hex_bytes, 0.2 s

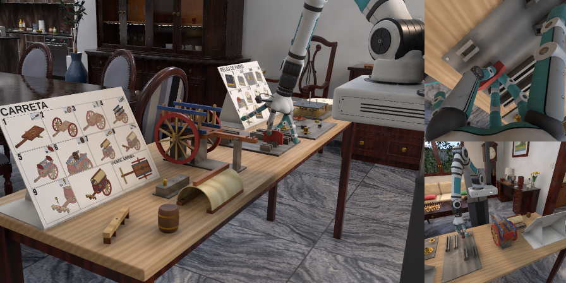R 236 407 1635, -23 97 13, 50 0 86, 8, tips 0 -11 148, 109 -35 133, 7 10 148, -7 10 148, -112 -36 129. Base. Camera 1276, 1 27 96, 100 -3 0

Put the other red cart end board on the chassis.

800800800800800800FFF8008DC7707C180F83378A76178887776077E82880D828800800800
